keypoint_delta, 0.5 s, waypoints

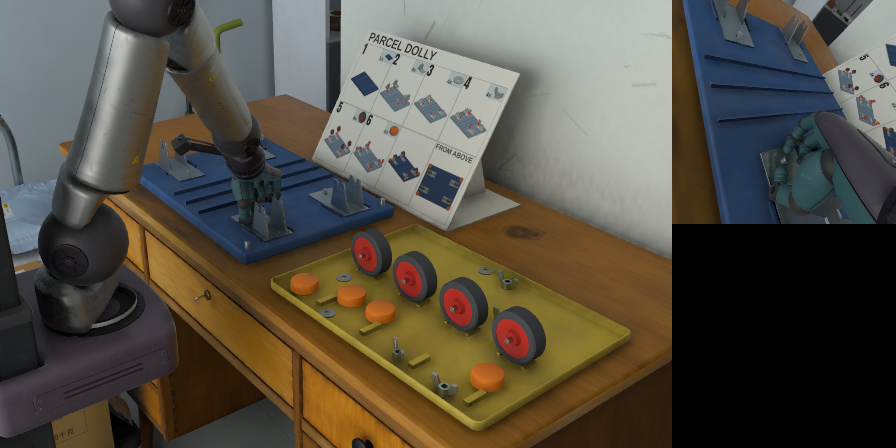R -151 638 1317, -1 100 2, 15 -2 99, 9, tips 18 30 107, 18 63 108, 6 45 64, -10 42 58, -22 41 52. Base. Camera 661, 0 44 90, 100 0 0

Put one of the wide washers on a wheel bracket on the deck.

R500500500501500505500500496t500501498i501496498m500500500r500501499l501499500
